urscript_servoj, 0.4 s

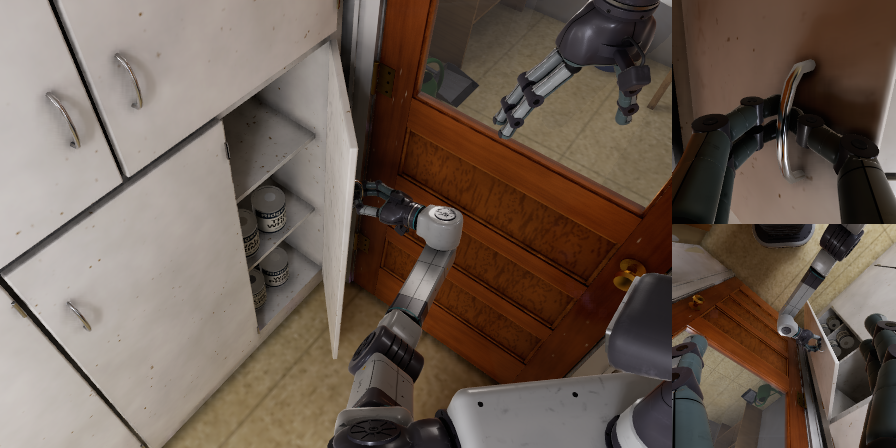R joints 154 13 -91 79 147 -111 -14, 359 1 1509, 2 -1 -100, 0 100 -1, 126, tips 0 -75 146, 12 74 147, -12 74 147. L joints 43 -9 -42 39 -59 -78 12, 735 159 934, 67 71 -23, -73 69 0, 0, tips 0 7 144, 12 -6 145, -12 -6 145. Torso joints 322. Camera -96 342 1946, 59 -10 -80, -11 -99 4
servoj([2.6949, 0.2322, -1.5911, 1.3720, 2.5732, -1.9398, -0.2453]) # right
rq_move(0) # right
set_thumb([0.000, -0.075, 0.146]) # right
set_index([0.012, 0.074, 0.147]) # right
set_middle([-0.012, 0.074, 0.147]) # right
servoj([0.7440, -0.1627, -0.7398, 0.6799, -1.0259, -1.3624, 0.2078]) # left
rq_move(255) # left
set_thumb([0.000, 0.007, 0.144]) # left
set_index([0.012, -0.006, 0.145]) # left
set_middle([-0.012, -0.006, 0.145]) # left
set_torso([0.322])

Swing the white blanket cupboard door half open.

servoj([0.7583, -0.1809, -0.7419, 0.6461, -1.0252, -1.3668, 0.2212]) # left
rq_move(244) # left
set_thumb([0.000, 0.011, 0.145]) # left
set_index([0.012, -0.010, 0.146]) # left
set_middle([-0.012, -0.011, 0.146]) # left
